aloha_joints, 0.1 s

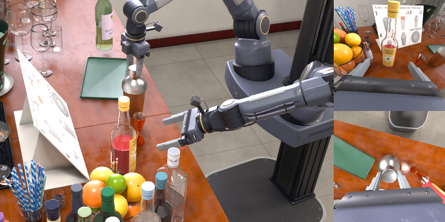R joints -24 39 -28 78 -3 66 -7, 544 -196 200, 0 0 -100, -17 99 0, 44. L joints 42 41 47 106 18 -2 -78, 605 157 196, 71 -50 -49, -57 -82 0, 110. Torso joints 483. Base. Camera 1232 1271 1294, -39 -68 -62, -89 45 6
[0.735, 0.720, 0.822, 1.856, 0.315, -0.027, -1.357, 1.00, -0.420, 0.688, -0.495, 1.367, -0.047, 1.155, -0.124, 0.40, 0.483, 0.000, 0.000, 0.000]

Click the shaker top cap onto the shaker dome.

[0.735, 0.720, 0.822, 1.856, 0.315, -0.027, -1.357, 1.00, -0.416, 0.694, -0.494, 1.375, -0.046, 1.140, -0.125, 0.31, 0.483, 0.000, 0.000, 0.000]
